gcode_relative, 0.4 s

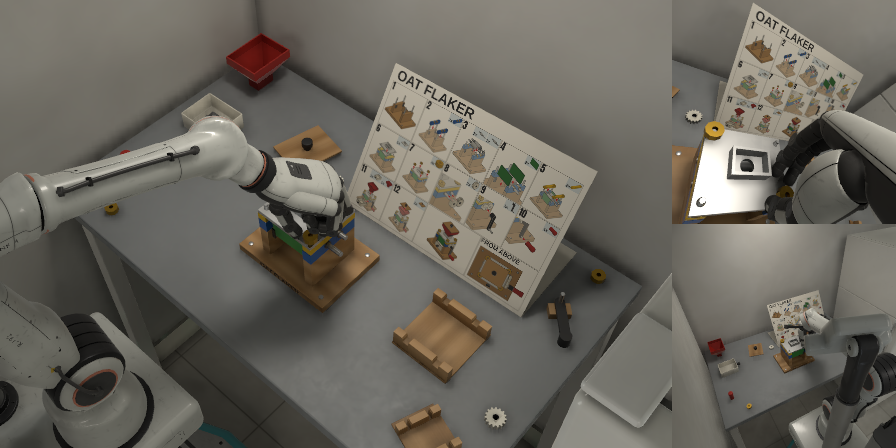R 490 -88 1008, 0 0 -100, 86 -51 0, 24, tips 22 44 177, 34 89 178, 9 89 178, -14 57 94, -31 55 85. Base. Camera -110 -724 2101, 45 43 -78, 67 -74 -2

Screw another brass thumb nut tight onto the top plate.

G91 G1 X-20.6 Y-19.2 Z-0.2 A0.0 B0.0 C0.0 S22.9
M100 (thumb) -2.4 -3.0 1.1
M100 (base) 0.3 0.1 0.0
